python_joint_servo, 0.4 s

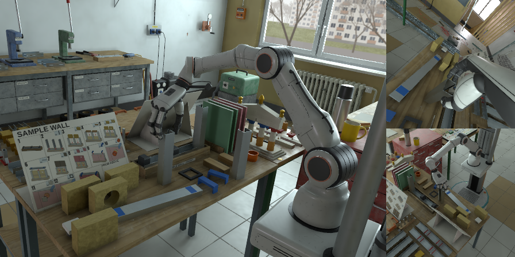R joints 12 40 69 11 92 -132, 704 -1 239, 0 0 -100, 15 99 0, 65, tips 21 23 177, 34 109 178, 9 109 178, -14 58 93, -30 55 85. Torso joints 524. Base. Camera -141 936 759, 56 -74 -36, -77 -63 9
arm.servo_j([0.210, 0.704, 1.201, 0.188, 1.607, -2.301])
arm.gripper.move(0.065)
arm.move_thumb(0.021, 0.023, 0.177)
arm.move_index(0.034, 0.109, 0.178)
arm.move_middle(0.009, 0.109, 0.178)
arm.move_ring(-0.014, 0.058, 0.093)
arm.move_little(-0.030, 0.055, 0.085)
torso.move(0.524)
base.move(0.000, 0.000, 0.000)

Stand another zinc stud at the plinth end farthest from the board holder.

arm.servo_j([0.211, 0.714, 1.219, 0.206, 1.575, -2.309])
arm.move_thumb(0.021, 0.024, 0.177)
